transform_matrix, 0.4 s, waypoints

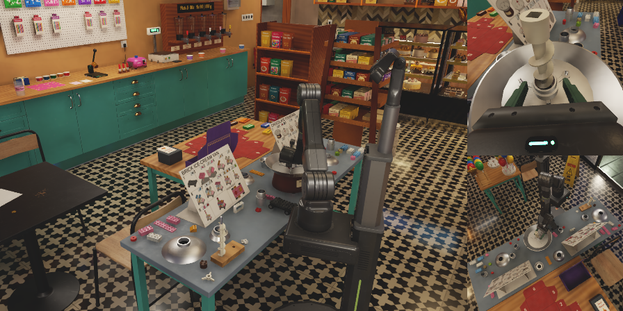R 253 -576 157, 2 -82 -57, -100 -3 0, 72. Base. Camera -21 1440 1093, 27 -87 -41, -96 -29 0
matrix: 0.015 -1.000 0.020 0.253 -0.568 -0.025 -0.823 -0.576 0.823 0.001 -0.568 0.157; gripper: 0.072
base: 0.000 0.000 0.000

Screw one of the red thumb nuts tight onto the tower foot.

matrix: 0.039 -0.997 0.060 0.267 -0.579 -0.072 -0.812 -0.481 0.814 -0.004 -0.581 0.204; gripper: 0.048
